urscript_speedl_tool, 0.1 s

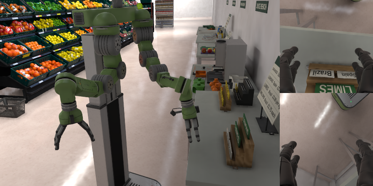R -301 536 918, 0 100 0, 93 0 38, 126, tips 18 -74 147, 18 74 147, -18 74 147, -18 -74 147. L 243 618 1098, 22 97 -4, 18 0 98, 126, tips 18 71 147, 18 -71 147, -18 -71 147, -18 71 147. Base. Camera 1601, -2 34 94, 100 4 0

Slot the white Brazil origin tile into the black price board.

speedl(in_tool([-0.005, 0.007, 0.000, 0.00, 0.00, 0.00]), a=5) # right
rq_move(0) # right
set_thumb([0.000, 0.000, 0.000]) # right
set_index([0.000, 0.000, 0.000]) # right
set_middle([0.000, 0.000, 0.000]) # right
set_ring([0.000, 0.000, 0.000]) # right
speedl(in_tool([-0.007, -0.001, 0.001, 0.00, 0.00, 0.00]), a=5) # left
rq_move(1) # left
set_thumb([0.000, 0.000, 0.000]) # left
set_index([0.000, 0.000, 0.000]) # left
set_middle([0.000, 0.000, 0.000]) # left
set_ring([0.000, 0.000, 0.000]) # left
set_base([0.241, 0.106, -0.12])
